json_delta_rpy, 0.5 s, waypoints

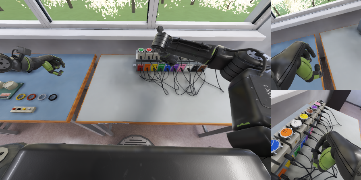R 586 -187 167, 38 7 -92, 11 -99 -3, 1, tips 18 34 106, 19 55 108, 7 45 63, -10 43 56, -22 42 51. L 469 416 192, 15 -40 -90, -98 -18 -8, 13, tips 17 -27 107, 17 -67 108, 6 -44 74, -10 -40 66, -21 -39 59. Base. Head 1 56. Camera 94 4 554, 56 1 -83, 2 -100 0

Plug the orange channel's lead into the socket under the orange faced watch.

{"right": {"position": {"x": 24.7, "y": -7.7, "z": -25.4}, "rotation": {"roll": 0.0, "pitch": -0.2, "yaw": -5.7}, "grip": 0.00, "thumb": {"thumb_x": 0.8, "thumb_y": 5.1, "thumb_z": -4.1}, "index": {"index_x": 1.8, "index_y": -9.4, "index_z": -5.4}, "middle": {"middle_x": 0.0, "middle_y": 0.1, "middle_z": 0.0}, "ring": {"ring_x": -0.2, "ring_y": 0.3, "ring_z": -0.2}, "little": {"little_x": 0.6, "little_y": -0.6, "little_z": 0.8}}, "left": {"position": {"x": 0.4, "y": 0.1, "z": -0.3}, "rotation": {"roll": 0.1, "pitch": 0.2, "yaw": 0.1}, "thumb": {"thumb_x": -0.7, "thumb_y": -0.2, "thumb_z": 0.0}, "index": {"index_x": -0.4, "index_y": -0.1, "index_z": 0.0}, "middle": {"middle_x": 0.0, "middle_y": -0.1, "middle_z": 0.2}, "ring": {"ring_x": 0.0, "ring_y": 0.0, "ring_z": 0.1}, "little": {"little_x": 0.0, "little_y": 0.5, "little_z": -0.1}}, "base": {"forward": 0.2, "left": 0.1, "turn_left": 0.0}}
